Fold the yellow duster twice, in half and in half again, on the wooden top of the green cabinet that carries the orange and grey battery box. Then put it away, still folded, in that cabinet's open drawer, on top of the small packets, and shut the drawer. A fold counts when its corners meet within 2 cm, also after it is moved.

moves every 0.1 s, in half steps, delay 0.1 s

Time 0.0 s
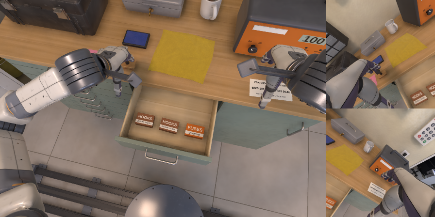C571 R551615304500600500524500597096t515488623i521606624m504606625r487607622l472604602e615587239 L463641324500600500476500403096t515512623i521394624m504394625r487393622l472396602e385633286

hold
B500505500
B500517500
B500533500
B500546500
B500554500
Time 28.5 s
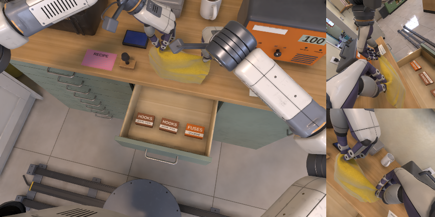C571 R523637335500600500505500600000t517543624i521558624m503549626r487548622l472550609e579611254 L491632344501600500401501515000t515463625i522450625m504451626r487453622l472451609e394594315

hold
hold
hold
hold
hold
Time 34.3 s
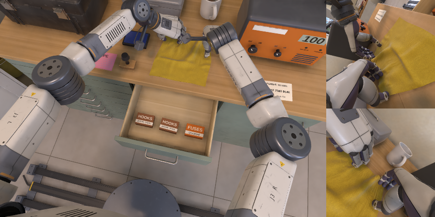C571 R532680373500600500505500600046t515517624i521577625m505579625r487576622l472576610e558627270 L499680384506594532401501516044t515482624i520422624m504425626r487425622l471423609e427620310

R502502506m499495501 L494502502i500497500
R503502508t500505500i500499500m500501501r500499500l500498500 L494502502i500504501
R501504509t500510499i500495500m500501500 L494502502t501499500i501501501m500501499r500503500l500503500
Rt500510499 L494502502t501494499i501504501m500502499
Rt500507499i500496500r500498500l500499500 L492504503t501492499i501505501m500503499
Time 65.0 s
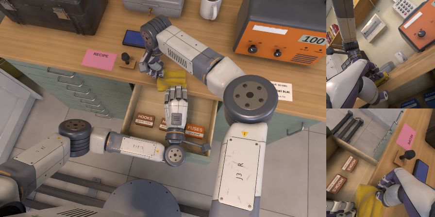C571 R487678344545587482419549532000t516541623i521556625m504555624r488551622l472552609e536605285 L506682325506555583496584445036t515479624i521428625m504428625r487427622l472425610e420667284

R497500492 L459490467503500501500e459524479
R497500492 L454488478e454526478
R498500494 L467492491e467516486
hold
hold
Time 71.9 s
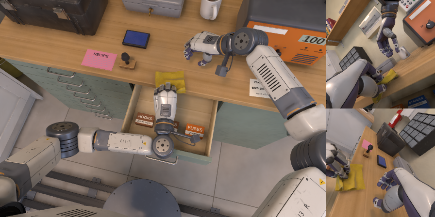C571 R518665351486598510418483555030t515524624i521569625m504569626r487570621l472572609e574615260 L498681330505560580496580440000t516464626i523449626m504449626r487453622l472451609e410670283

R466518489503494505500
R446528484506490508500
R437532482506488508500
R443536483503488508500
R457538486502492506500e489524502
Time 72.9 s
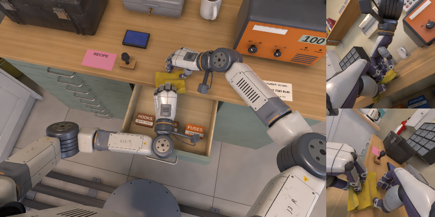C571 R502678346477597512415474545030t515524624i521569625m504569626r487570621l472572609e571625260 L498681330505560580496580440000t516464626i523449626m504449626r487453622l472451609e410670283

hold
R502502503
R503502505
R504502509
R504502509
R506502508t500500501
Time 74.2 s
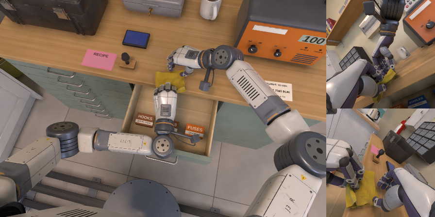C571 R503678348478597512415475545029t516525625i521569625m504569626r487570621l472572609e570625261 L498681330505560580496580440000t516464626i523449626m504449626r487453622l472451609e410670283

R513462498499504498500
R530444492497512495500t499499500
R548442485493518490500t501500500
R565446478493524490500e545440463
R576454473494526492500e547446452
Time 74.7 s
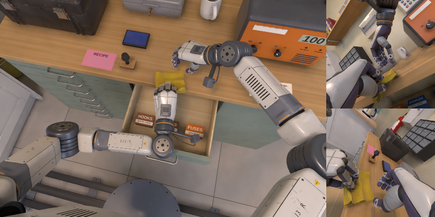C571 R511667346483598511418480554030t514524625i521569625m504569626r487570621l472572609e577615256 L498681330506560580496580440000t516464626i523449626m504449626r487453622l472451609e410670283

R578464472496524493500e544458447
R571472474495522496500
R559480480496518498500
R545484484496514498500
R526492492
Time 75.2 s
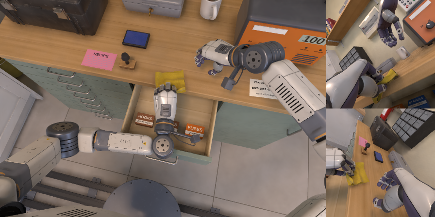C571 R528659340489599511429485569030t515524625i521569625m504569626r487570621l472572609e585608246 L498681330506560580496580440000t516464626i523449626m504449626r487453622l472451609e410670283

hold
hold
hold
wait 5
L500498500
R501502497501502502500 L499488498e497492507
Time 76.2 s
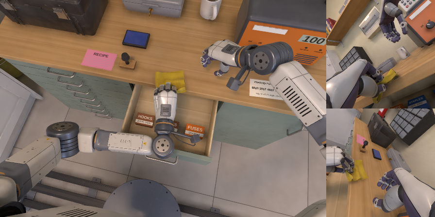C571 R531658338490599510431486571030t515524625i521569625m504569626r487570621l472572609e586608244 L498681330505560580496580440000t516464626i523449626m504449626r487453622l472451609e410670283

R508504476505506504500 L497472492497508499500e486488514
R517506450510510508500 L497458485493516500500
R520508433512514511500 L499460477489526502500
R521508431513514513500 L499470474486532505500
R519508432515514512500 L499480477483536504500
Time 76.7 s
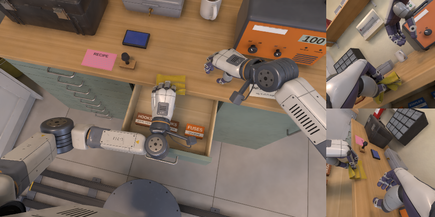C571 R534659329486597518438477575030t515524625i521569625m504569626r487570621l472572609e593609228 L498673327515565575487576437000t516463625i523449626m504450626r487453622l472451609e403667287

R519510434514514510500 L500484478483536504500e447474526
R519510434514514510500 L503486476484536506500
R520508433512514511500 L506490477484536508500
R519510432514512510500 L510496479482536510500
R517510433513512508500 L511502481482536510500
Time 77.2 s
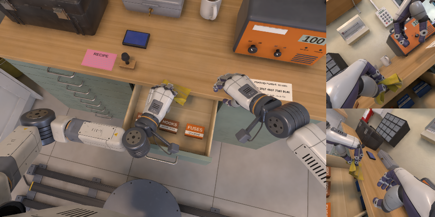C571 R539661312480593532450462578030t515524625i521569625m504569626r487570621l472572609e596608204 L499670320532576557462565435000t516463625i523449626m504450626r487453622l472451609e391660293

R519510434513514508500 L514506481485534510500e475462527
R519508434516514509500 L517508482486534512500
R519510434516514509500 L518510483486534514500
R519512432514514507500 L519510482486536514500
R517510433514514507500e482480430 L518510480486536514500
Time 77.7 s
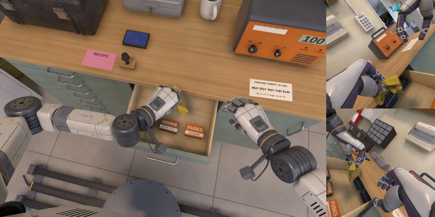C571 R544663295478586547463448577030t515524625i521569625m504569626r487570621l472572609e594604183 L503672314537586535436551443000t516463625i523449626m504451625r487453622l472451609e387650300

R516510434514514507500e481484433 L518510480487534516500
R516510434514514507500 L519510482490534517500
R518508437516512506500 L521512481490536517500
R516510441513512505500 L521516481491536516500e521436532
R512508453512510504500 L524516482494536516500e528434531
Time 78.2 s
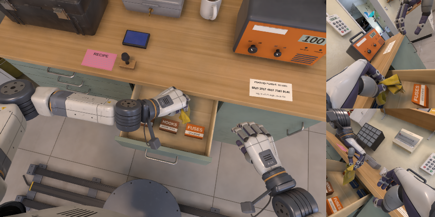C571 R548665279480577561476436573030t515524625i521569625m504569626r487570621l472572609e589598168 L508676308532594515415535462000t516463625i523449626m504451625r487453622l472451609e390636308

R507504471 L525520483496538515500
L525524480495538513500
L527528482496538512500
L528530481498540508500
L529530483500538507500
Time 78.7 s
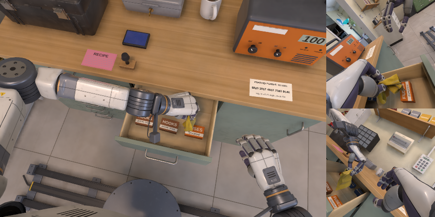C571 R549666274481574564479433571030t515524625i521569625m504569626r487570621l472572609e587596166 L514681304524597503404524489000t516463625i523449626m504451625r487453622l472451609e399624313

L528530484500536507500e572434507
L527528487500534507500e562468499
L525526488500532507500
L517518489501522504500
hold
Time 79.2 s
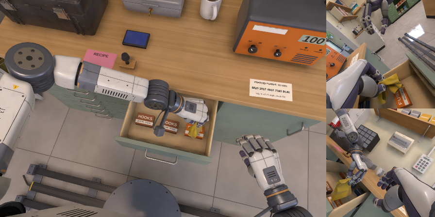C571 R550666274481574564479433571030t515524625i521569625m504569626r487570621l472572609e588596166 L521689299517598496404517522000t516463625i523449626m504451625r487453622l472451609e415616314

L499500498500502500500
hold
hold
hold
L500500500
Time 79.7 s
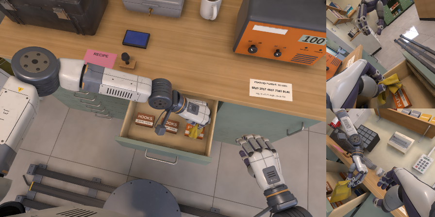C571 R549666274481574564479433571030t515524625i521569625m504569626r487570621l472572609e588596166 L521690299517599496404517524000t516463625i523449626m504451625r487453622l472451609e415616314

hold
hold
L485516503495500486500
L468532510493500476500
L454542514493500471500
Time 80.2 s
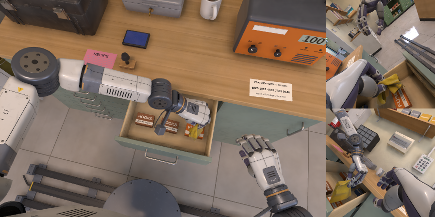C571 R550666274481574564479433571030t515524625i521569625m504569626r487570621l472572609e588596166 L520692299522597494405523523000t516463625i523449626m504451625r487453622l472451609e408624313

L453538512495500475500
L453540510495500479500
L458538509496500483500
L459540511495500486500
L459540511497500488500
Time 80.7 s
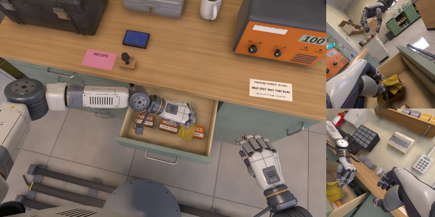C571 R549666274481574564479433571030t515524625i521569625m504569626r487570621l472572609e588596166 L510700302539591490411540522000t516463625i523449626m504451625r487453622l472451609e393643305

L461542510499500491500
L465542509500500493500e475540466
L472536509499500496500e482530473
L479528505498500497500e489522481
R500500500 L489516502
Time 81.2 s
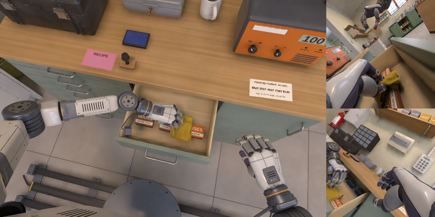C571 R549666274481574564479433571030t515524625i521569625m504569626r487570621l472572609e587596166 L501710304546588489415548521000t515463625i523449626m504451625r487453622l472451609e384656295

hold
hold
hold
hold
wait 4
R494514484504506502500t500506500i500496500m500494500r500496500l500495500 L498500501t501483494
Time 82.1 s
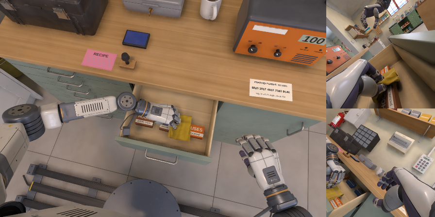C571 R549666274481574564479433571030t515524625i521569625m504569626r487570621l472572609e587596166 L500712305547588488415548521000t515463625i523449626m504451625r487453622l472451609e384657294

R490528468508512502500i500490500r500490500 L497498499t501489496i498504498m500499499r500495501l499495501
R486536461508514502500t500506500m500494500r500495500l500495500 L496496501t500503499i499490501m500487501r499484501l498487501
R483536463508510502500t500505500i500495500m500495500r500495500l500495500 L494494502t500514499i499481500m500479501r499479501l500476500
R478538467507506503500t500505500i500498500r500498500l500495500 L491494504t500516499i499478499m500483500r500479500
R476538468506502501500t500504499i500498500m500498499e517516544 L488494503m500488499r501489499l502489499
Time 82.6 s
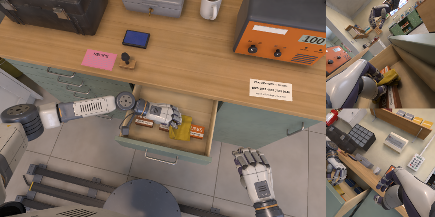C571 R546674266486569571487428568013t515532625i521560625m504561626r487561622l472564609e589599170 L498711305547588488415548521024t515473624i521435627m504433626r487433623l471430610e382657294

R475536471506500501500t501508498i499495499m500497499e517520551 L485494503t500506500i500492499r501495499l501495499
R474538472507500500500t500501500i499500500m500499500r500499500 L483490504i500498500m500497500l501498500
R473538475507500500500i500501500 L476472507502500506500
R472538476506500501500 L472446509505498514500r500499500
R469538480506500501500e509548545 L480420509506492523500e477390566
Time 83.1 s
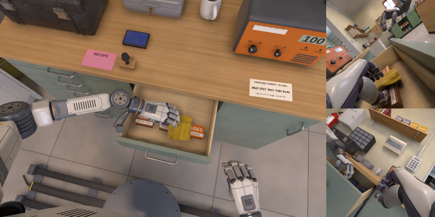C571 R539683259486565575487424564009t515535624i521559625m504559625r487560622l472562609e594606183 L493705306543590490413544521037t515479624i521427625m504428625r487428622l473425609e377650297

R466538482506500501500 L489406505505488525500e492354578
R467538486504500502500 L490398507503484527500e504338570
R466536492504500502500e496558534 L482398510503480527500
R461536495504500502500 L473402513502474525500
R460536498504500499500 L465414516501470523500
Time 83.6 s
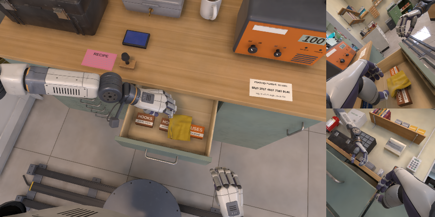C571 R531692256485562577488421561009t515535624i521559625m504559625r487560622l472562609e594618191 L489683308525597498404525511037t515479624i521427625m504428625r487427622l473425610e377619310

R460534501504500499500 L460424520497466521500
R458534502503500501500 L458426523496466519500
R461534502503500501500 L458432523496466519500
R462534501503500501500 L461434521497468517500
R464532500503498501500 L466444518497472514500
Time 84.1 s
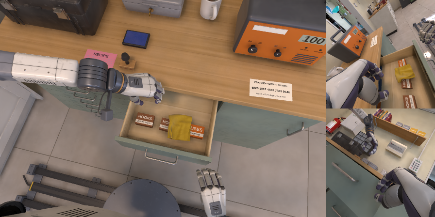C571 R520701256485558580489419557009t515535624i521559625m504559625r487560622l472562609e589637200 L476662314506600501402506479037t515479624i521427625m504428625r487427622l473425610e369598309

R468526500503500501500 L473458513496478512500
R481516501 L484476508
R493506500500500500500 L495492503499496503500
hold
hold
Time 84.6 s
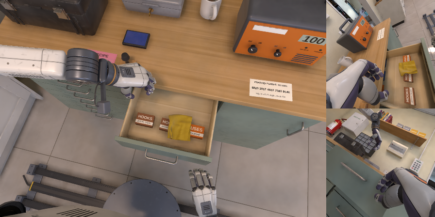C571 R515705256484557580489418556009t515535624i521559625m504559625r487560622l472562609e587642202 L472657316500600500405500469037t515479624i521427625m504428625r487427622l473425610e367594308

hold
hold
L513522491500510493500t500506500i500494500m500494500r500494500l500494500
L528544481497522485500t500518500i500482500m500482500r500485500l500485499
L536558475495528479500t500521500i500479500m500480500r500483501l500483498
L539562476494530477500i500485500m500485500r500484499
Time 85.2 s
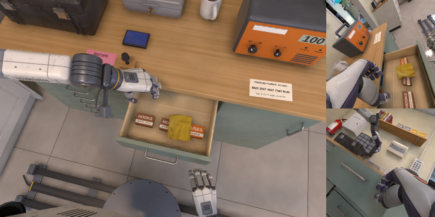C571 R515705256484557580489418556009t515535624i521559625m504559625r487560622l472562609e587642202 L476662314507600499403506478059t515490625i521416626m504416626r487417622l472414609e368598309

L538564474493530478500r500491499e522552507
L538564474493530478500t500502500l500497499e526554507
L538564474493530478500l500497499
L538566474490530478500
L535568474489528476500
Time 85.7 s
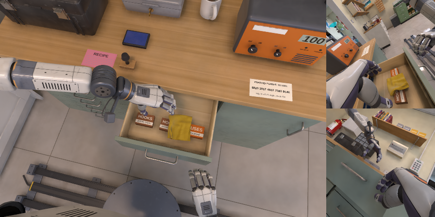C571 R515705256484557580489418556009t515535624i521559625m504559625r487560622l472562609e587642203 L488680306525596486404526505080t515501625i521406626m504406625r487405621l472404607e375618310

L530574473487526477500
L524576472485524478500
L521574471485520478500
L518574473487516480500
L516572477489514483500e534578460
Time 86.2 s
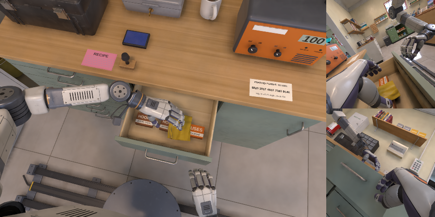C571 R515705256484557580489418556009t515535624i521559625m504559625r487560622l472562609e587642203 L495697299537588470412543518080t515501625i521406626m504406625r487405621l472404607e379643302

L510564483493510490500e529554471
L507554488497504495500e521534481
L503542493e513522484
L501532494
L499520498
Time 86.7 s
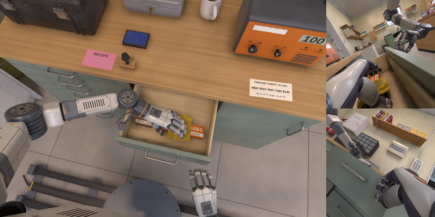C571 R515705256484557580489418556009t515535624i521559625m504559625r487560622l472562609e587642202 L497711295541583463416550520080t515501625i521406626m504406625r487405621l472404607e386658294

hold
hold
hold
L497500488
L493500476
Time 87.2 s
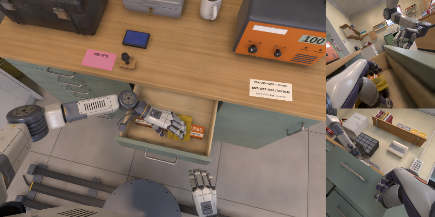C571 R515705256484557580489418556009t515535624i521559625m504559625r487560622l472562609e587642202 L497712294541584463416550521080t515501625i521406626m504406625r487405621l472404607e386658293

L491500472
L493498478
L495500489
hold
L500500500
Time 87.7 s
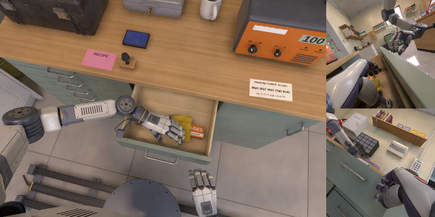C571 R515705256484557580489418556009t515535624i521559625m504559625r487560622l472562609e587642203 L495712290541584464416550521080t515501625i521406626m504406625r487405621l472404607e383659292

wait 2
L509484499
L519468497
L525468498
L524482500e520488515
L526494502
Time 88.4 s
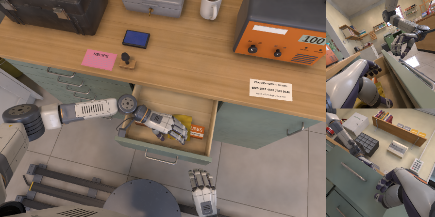C571 R515705256484557580489418556009t515535624i521559625m504559625r487560622l472562609e587642203 L498708290541584463416550521080t515501625i521406626m504406625r487405621l472404607e384657294

L524500503
L521506503
L519506504
L517506503
L514504503
